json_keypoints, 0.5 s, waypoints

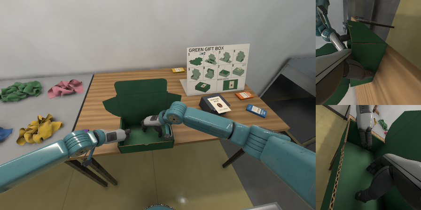R 482 -30 797, 0 2 -100, 55 83 1, 70, tips 15 3 124, 21 87 126, 4 89 125. L 492 125 805, 63 2 -77, -3 100 0, 4, tips 15 -48 124, 21 -67 124, 5 -68 124. Base. Head -8 47. Camera 148 -12 1359, 67 -10 -73, -15 -99 0
{"right": {"points": [482.0, -32.1, 916.8, 457.3, -67.7, 796.3, 506.8, 7.3, 797.4], "thumb": [15.2, 3.1, 123.9], "index": [21.2, 87.3, 125.8], "middle": [4.3, 88.6, 124.9]}, "left": {"points": [415.6, 123.0, 897.8, 491.2, 137.5, 805.0, 492.0, 113.3, 805.0], "thumb": [14.7, -48.0, 123.9], "index": [20.8, -66.9, 123.6], "middle": [4.6, -67.6, 124.5]}, "base": [0.0, 0.0, 0.000], "head": [-0.148, 0.820]}

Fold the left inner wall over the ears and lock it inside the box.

{"right": {"points": [481.5, -32.5, 901.6, 457.5, -67.6, 781.1, 505.8, 6.0, 782.2], "thumb": [15.2, 5.4, 124.6], "index": [21.2, 88.2, 125.8], "middle": [4.3, 88.6, 125.0]}, "left": {"points": [413.0, 120.2, 898.0, 492.0, 137.2, 807.7, 492.1, 102.6, 807.8], "thumb": [14.7, -40.3, 123.1], "index": [21.0, -73.3, 124.2], "middle": [4.6, -73.4, 124.5]}}
